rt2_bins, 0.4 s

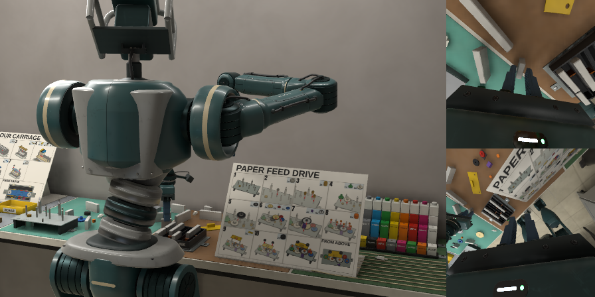R 377 -129 1115, -2 0 -100, -56 -83 1, 19. L 521 148 841, 0 0 -100, -86 -51 0, 20. Base. Camera -1216 -680 1408, 93 33 -17, 34 -94 1

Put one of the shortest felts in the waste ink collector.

0 128 128 128 128 128 128 211 128 128 127 128 128 128 209 128 128 128
